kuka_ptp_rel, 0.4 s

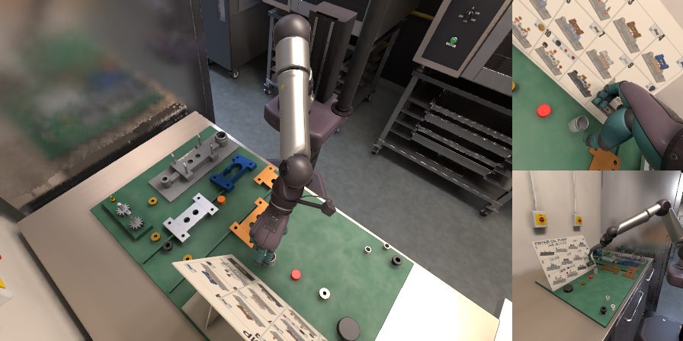R joints -19 36 20 81 -45 36 53, 605 314 115, 0 0 -100, 99 17 0, 56, tips 15 11 124, 24 83 125, 6 82 125, -10 40 66, -21 39 60. Torso joints 625. Base. Camera 849 449 817, -47 -38 -79, -65 76 2

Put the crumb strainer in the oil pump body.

PTP_REL {A1 0.39, A2 -0.61, A3 0.69, A4 -0.55, A5 0.73, A6 1.10, A7 -0.99}
GRIP(56.5)
SET_torso({t1 -23.8})
